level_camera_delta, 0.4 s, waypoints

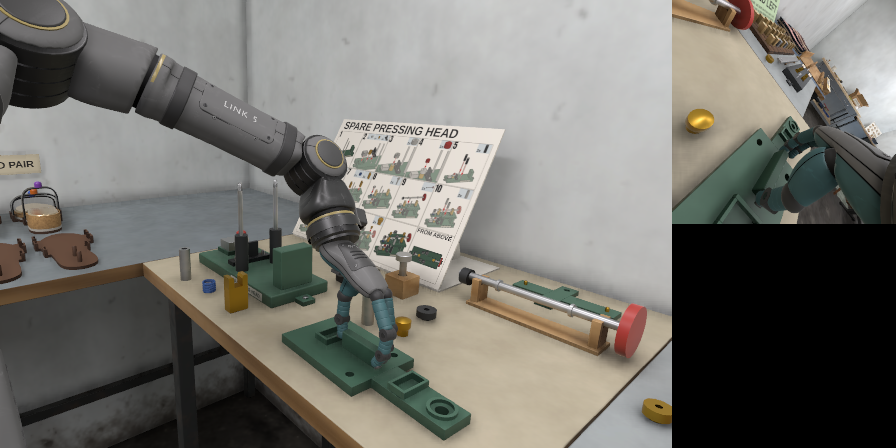R 33 264 475, -10 99 -7, 62 0 -78, 57, tips 15 9 105, 19 75 106, 3 82 105. Base. Camera 1117, 1 25 97, 100 -3 0

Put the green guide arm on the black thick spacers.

R501489500500498500485t504531493i498473497m500500500 B500500500
